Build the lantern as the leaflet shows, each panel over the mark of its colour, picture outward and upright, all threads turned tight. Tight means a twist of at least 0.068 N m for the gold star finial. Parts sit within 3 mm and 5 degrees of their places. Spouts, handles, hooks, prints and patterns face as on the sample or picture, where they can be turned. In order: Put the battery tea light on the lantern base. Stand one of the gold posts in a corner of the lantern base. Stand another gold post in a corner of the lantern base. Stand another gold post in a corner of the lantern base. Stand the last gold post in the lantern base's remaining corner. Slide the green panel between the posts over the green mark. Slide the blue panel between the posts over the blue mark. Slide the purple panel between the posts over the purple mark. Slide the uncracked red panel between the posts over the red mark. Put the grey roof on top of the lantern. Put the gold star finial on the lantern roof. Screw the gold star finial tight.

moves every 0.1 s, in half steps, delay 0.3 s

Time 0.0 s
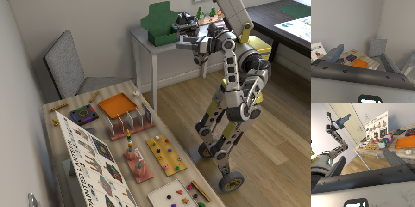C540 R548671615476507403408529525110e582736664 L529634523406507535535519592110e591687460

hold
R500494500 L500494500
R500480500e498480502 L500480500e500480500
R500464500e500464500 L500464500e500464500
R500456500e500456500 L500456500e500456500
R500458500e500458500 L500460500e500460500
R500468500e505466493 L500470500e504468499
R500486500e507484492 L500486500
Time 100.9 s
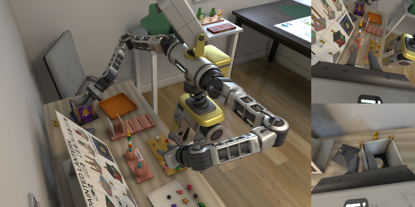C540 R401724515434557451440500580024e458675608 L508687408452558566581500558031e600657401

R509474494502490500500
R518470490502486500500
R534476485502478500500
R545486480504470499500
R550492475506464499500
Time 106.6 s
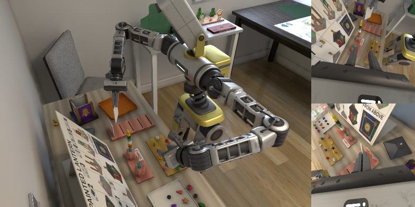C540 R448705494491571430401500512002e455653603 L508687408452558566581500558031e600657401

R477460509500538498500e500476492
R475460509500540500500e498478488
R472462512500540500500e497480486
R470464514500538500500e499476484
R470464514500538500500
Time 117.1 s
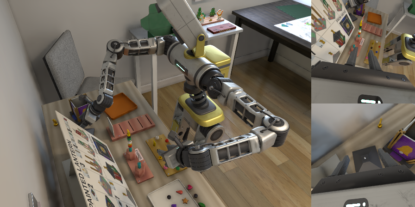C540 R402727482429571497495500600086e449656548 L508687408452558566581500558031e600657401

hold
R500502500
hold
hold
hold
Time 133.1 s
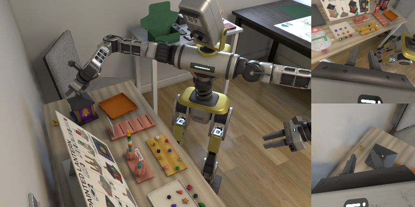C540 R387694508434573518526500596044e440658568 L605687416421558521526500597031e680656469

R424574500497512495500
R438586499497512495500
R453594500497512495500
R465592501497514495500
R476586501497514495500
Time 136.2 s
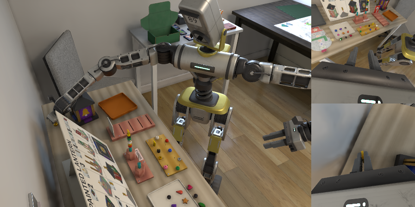C540 R358745509449581528548500588007e439671533 L605687416421558521526500597031e680656469

R502482500500498500500
R504466501500490500500
R505448503500482500500
R509434504500474500500
R515426505500468500500
R522424508502464500500
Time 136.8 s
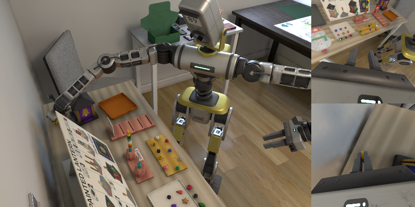C540 R359739509447581525544500590007e438666541 L605687416421558521526500597031e680656469

R526426509500462500500
R531428510500462500500
R534430515500462500500
R541436518500462500500
R547442521502462500500
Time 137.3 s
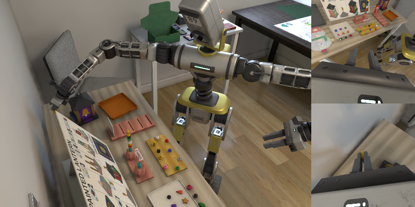C540 R364719511442581507512500599007e440660566 L605687416421558521526500597031e680656469

R554448521502462498500
R558456524500462498500e536536562
R563468528500462500500e541544561
R567480529500462498500
R563490528502464498500
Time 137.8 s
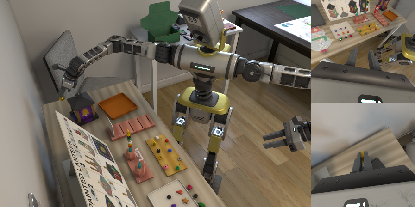C540 R377702516443581486476499597007e448667586 L605687416421558521526500597031e680656469

R552500524502470498500
R536504515500478498500
R520506508500486500500
R509508502500494500500
R502510500
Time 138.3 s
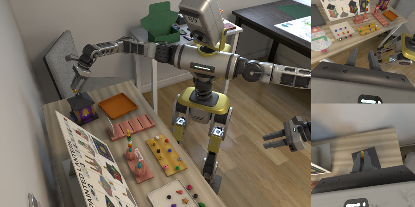C540 R393698524450581469446499584007e459676598 L605687416421558521526500597031e680656469

R500508500
R498504500
R500502500
hold
hold
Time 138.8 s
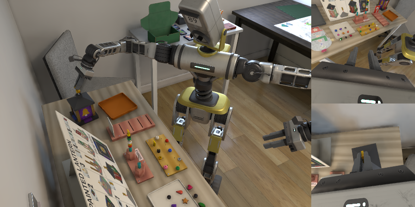C540 R395700524452581467443500582007e460676600 L605687416421558521526500597031e680656469

hold
R500502500
R500504500
R500508500
R500510500500500498500
R500512500e499508496
R500512500
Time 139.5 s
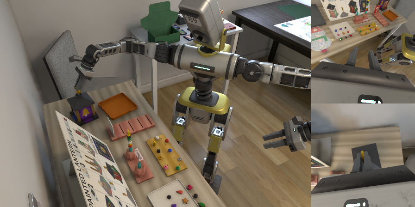C540 R395701524452581467443500582007e461676600 L605687416421558521526500597031e680656469

R500510500
hold
hold
hold
hold
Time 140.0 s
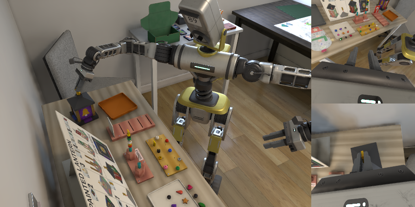C540 R395703524452581466443500582007e461677600 L605687416421558521526500597031e680656469

R500502500500500500537
hold
hold
hold
R500494498500500500496
R500488498
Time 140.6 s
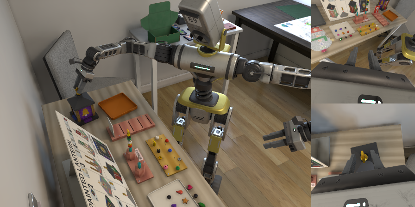C540 R395703524452581467443500582044e461678600 L605687416421558521526500597031e680656469

R500476500
R500462502504500497500
R500460502508500490500
R502470502512500481500
R504480501517500474500
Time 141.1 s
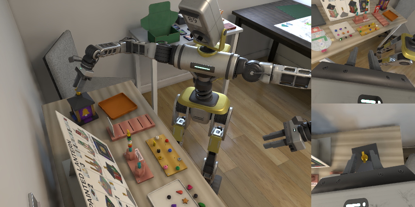C540 R395698524453582467443500582040e459676599 L605687416421558521526500597031e680656469

R504486501520500471500
R502492500522500471500
R500496500522500469500
R498502500522500469500
R500508500522500471500
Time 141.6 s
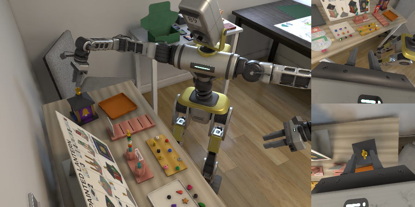C540 R396693524474595482443500582040e450668588 L605687416421558521526500597031e680656469

R502510502519500475500
R503506504513500483500
R502506502506500491500
R502508500
R500508500
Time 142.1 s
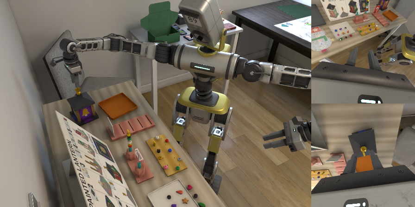C540 R396694525499600499443500582040e443661576 L605687416421558521526500597031e680656469

R500506502
hold
R498502500
hold
hold
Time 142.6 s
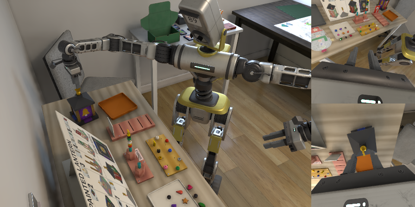C540 R397695525500600500442500582040e443661576 L605687416421558521526500597031e680656469

hold
R500506500
R500514498
R500528498
R500536500
R500532500
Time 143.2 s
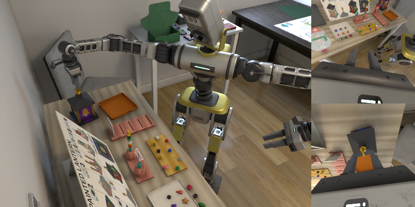C540 R396697525500600500442500582040e443661576 L605687416421558521526500597031e680656469

R500522500500494500500
R500512500500458500500
R500504500500418500500
R500500500500400500500
R500498500500396500500
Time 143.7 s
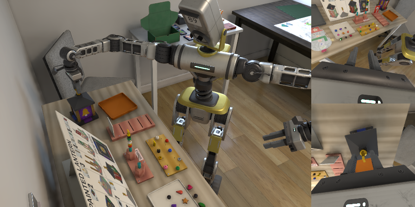C540 R396704525500600500432500573040e443662577 L605687416421558521526500597031e680656469

R500500500500396500500
R500500500500396500500
R500500500500398500500
R500500498500398500500
R500500500502396500500
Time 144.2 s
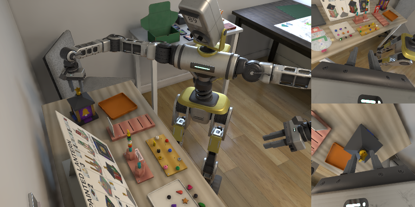C540 R396704525500600500401500485040e444662578 L605687416421558521526500597031e680656469

R498500500500396500500
R498500500500398500500
R500500500500398500500
R502500500500396500500e499504496
R500500500502396500500
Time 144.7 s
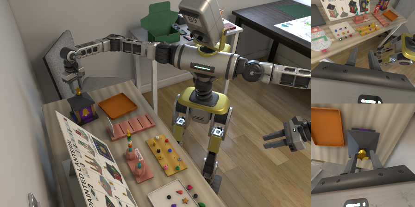C540 R396704525500600500457500410040e444661578 L605687416421558521526500597031e680656469

R500498500502396500500
R500500500500404500500
R500500500500440498500
R500500500
hold
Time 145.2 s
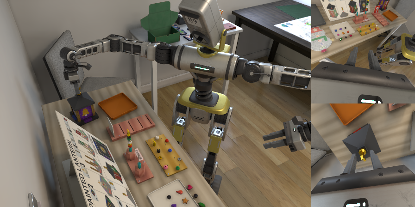C540 R396704524500600500549500413040e444662578 L605687416421558521526500597031e680657469

R500500500500500502460
hold
hold
hold
hold
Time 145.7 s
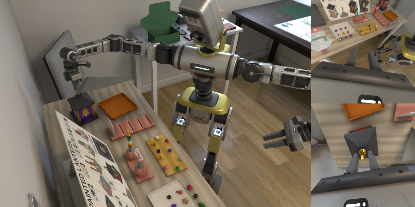C540 R396704525500600500557500418006e443662578 L605687416421558521526500597031e680657469

hold
R500502500500516500500
R500502500500536500500
R500502500500566500500
R500502500500592500500
R500502500500602500500
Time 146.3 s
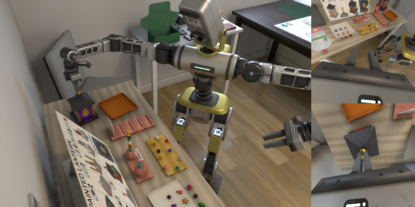C540 R396704525500600500546500411006e444662578 L605687416421558521526500597031e680657469

R500502500500604500500
R500502498500606500500
R500502498500606500500
R500502498498606500500
R500502500498606500500
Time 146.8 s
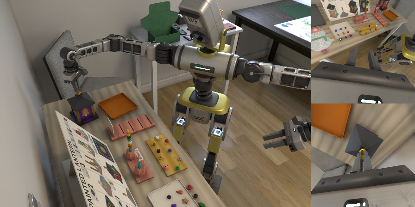C540 R396704525500600500455500411006e443661577 L605687416421558521526500597031e680657469

R502502500500604500500
R500502498500604500500
R500502498500606502500
R500502498500606502500
R500502500498606500500
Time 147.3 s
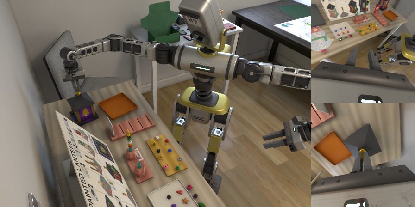C540 R396704525500600500401500489006e443661577 L605687416421558521526500597031e680657469

R498502500498606500500
R498502500500606502500
R500502498500606502500
R500502500500606502500
R498502500500606502500
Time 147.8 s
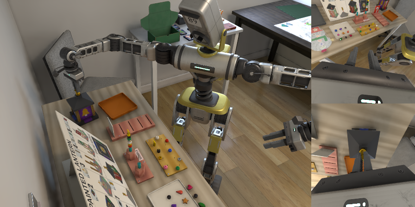C540 R396704525500600500438500578006e443661577 L605687416421558521526500597031e680657469

R498502500500606500500
R498502500500604500500
R500502500500604502500
R500502500500606502500e500506500
R498502500500606500500
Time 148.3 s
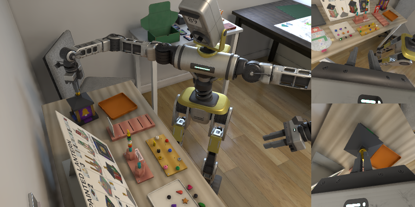C540 R396704524500600500532500595006e443661577 L605687416421558521526500597031e680657469

R498502500500606500500
R500502500502606500500
R500502502502606500500
R500502500500606500500
R500502500500598500534
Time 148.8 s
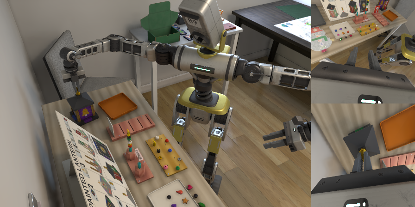C540 R396704524500600500597500524006e443662577 L605687416421558521526500597031e680658469

R500500500502560500500
R500500500500522500500
hold
hold
hold
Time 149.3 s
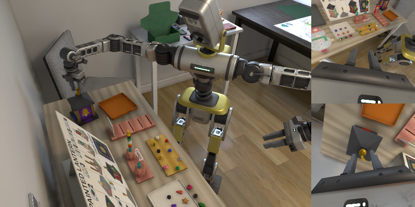C540 R396704525500600500591500458040e443661577 L605687416421558521526500597031e680658469

R500500500500484500500
R500500500500464500500
R500500500500434500500
R500500500500408500500
R500500500500396500500
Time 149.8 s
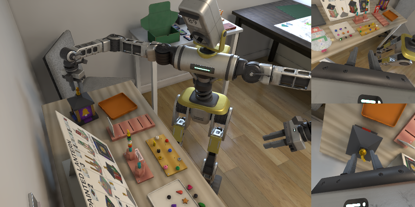C540 R396704525500600500595500470040e444661578 L605687416421558521526500597031e680658469

R500500500500394500500
R500500500502394500500
R500500500502394500500
R500500498500394500500
R500500500500396500500
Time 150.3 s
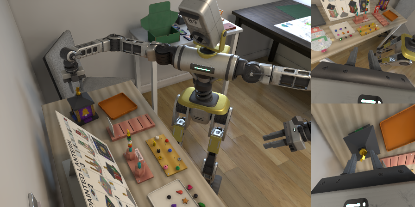C540 R396704525500600500580500560040e443661577 L605687416421558521526500597031e680658469

R500500500500396500500
R500500500500394500500
R500500500500394500500
R500500500500394500500
R500500500500394498500
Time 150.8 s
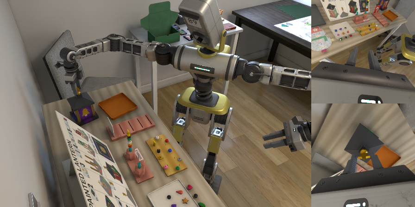C540 R396704525500600500493500600040e443661577 L605687416421558521526500597031e680658469

R500500500500394498500
R500500500500394500500
R500500500500394500500
R500500500500394500500
R500500500500396500500
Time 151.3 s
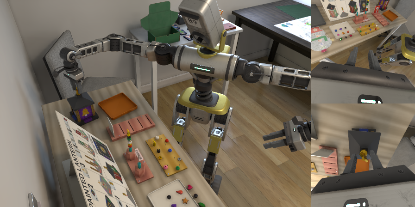C540 R396704525500600500412500548040e444661578 L605687416421558521526500597031e680658469

R500500500500396500500
R500500500500394500500
R500500500500394500500
R500500500500394500500
R500500500502394500500
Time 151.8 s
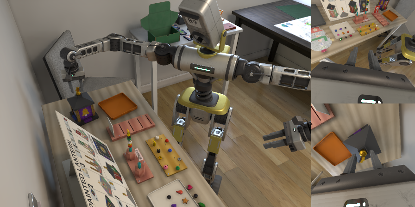C540 R396704525500600500412500452040e444660578 L605687416421558521526500597031e680658469

R500500500502394500500e497506496
R500500500500394498500
R500500500500394498500
R500500500500394500500
R500500500500402500500
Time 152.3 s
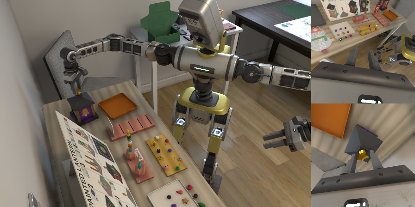C540 R396704525500600500494500400040e444661578 L605688416421558521526500597031e680659469

R500500500500440500500
R500500500500480500500
hold
R500500500500500500460
hold
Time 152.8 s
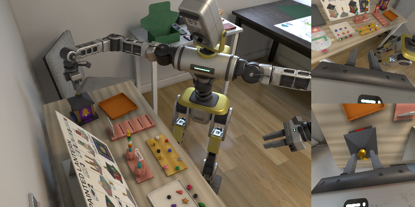C540 R396704525500600500557500418040e444661578 L605687416421558521526500597031e680659469

hold
hold
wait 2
R500502500500516500500
R500504500500536500500
R500504500500564500500
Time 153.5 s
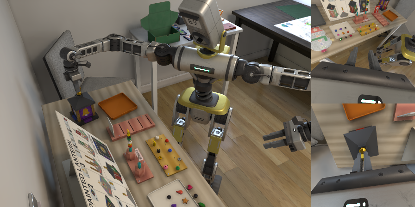C540 R396704525500600500557500418006e444661578 L605687416421558521526500597031e680659469

R500504500500592500500
R500504500500604500500
R502504498500606500500
R502504498500606500500
R500504498500606500500
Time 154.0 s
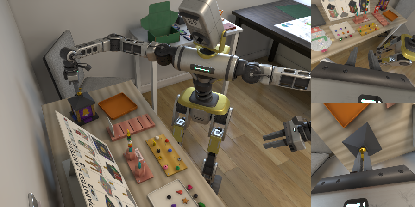C540 R396704525500600500505500400006e444661578 L605687416421558521526500597031e680659469

R500504498498606500500
R499504496498606500500
R501504496500608500500
R501504496500608500500
R499504496500606500500
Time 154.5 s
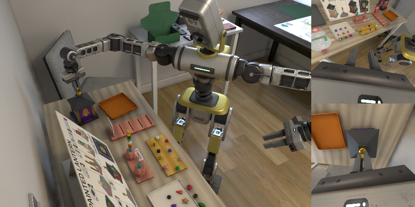C540 R396704525500600500418500442006e444661578 L605687416421558521526500597031e680659469

R499504496500606500500
R500504498500606502500
R498504498500606502500
R498504498500606502500
R498502498500608502500
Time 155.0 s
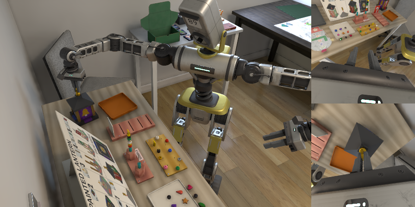C540 R396704525500600500407500538006e444660578 L605687416421558521526500597031e680659469

R498502500500608502500
R498502500500606502500
R498502500500606502500
R498502500500606500500
R498502500500606500500
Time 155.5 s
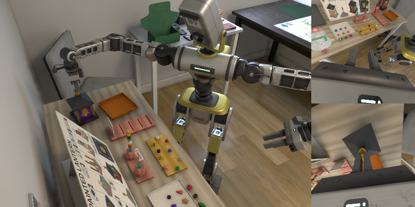C540 R396704525500600500483500598006e444660578 L605687416421558521526500597031e680659469

R498502500500606500500
R500502500500606500500
R500502500500606500500
R500502500500606500500e498506500
R500502500500606500500
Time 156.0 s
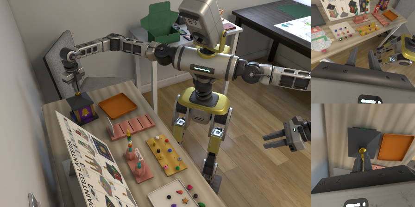C540 R396704524500600500574500568006e444660578 L605687416421558521526500597031e680659469

R500502500500606500500
R500502500500598500534
R500502500500560500500
R500500500500520500500
hold
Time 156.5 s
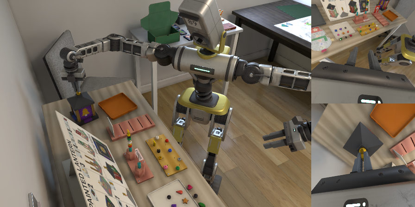C540 R396705525500600500597500474007e444661578 L605687416421558521526500597031e680659469

R500500500500500500500
R500500500
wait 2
R500500500500484500500
R500500500500464500500
R500500500500436500500
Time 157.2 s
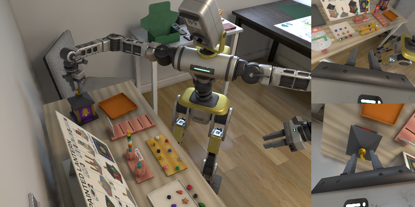C540 R396705525500600500591500458040e444661578 L605687416421558521526500597031e680659469

R500500500500408500500
R500500500500396500500
R500500500500394500500
R500500500500394500500
R500500500500396500500
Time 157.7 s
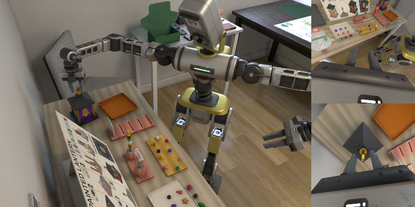C540 R396705525500600500597500523040e444660578 L605687416421558521526500597031e680659469

R500500500500396500500
R500500500500394500500
R500500500500394500500
R500500500500394500500
R498500500500394500500
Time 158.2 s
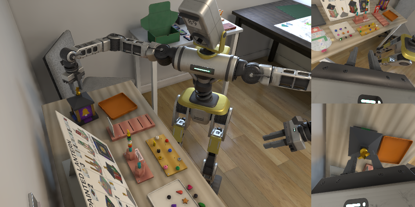C540 R396705525500600500533500594040e444660578 L605687416421558521526500597031e680659469

R498500500500394500500
R500500500500394500500
R500500500500394500500
R500500500500394500500
R500500500500396500500
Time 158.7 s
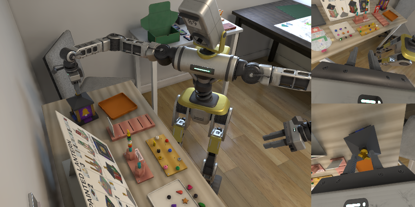C540 R396705525500600500438500578040e444660578 L605687416421558521526500597031e680659469

R500500500500396500500
R500500500500394500500
R500500500500394500500
R500500500500394500500
R500500500500394500500
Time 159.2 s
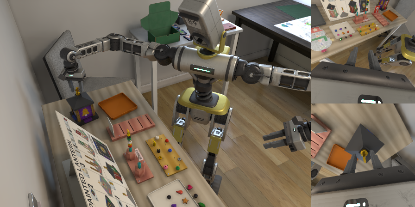C540 R396705525500600500401500490040e444660578 L605687416421558521526500597031e680659469

R500500500500394500500
R500500500502394500500
R500500500502394500500e495508497
R500500498500394498500
R500500500500394498500
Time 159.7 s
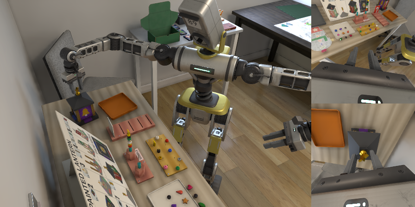C540 R396705525500600500455500411040e444660578 L605687416421558521526500597031e680659469

R500500500500396500500
R500500500500402500500
R500500500500438500500
hold
hold
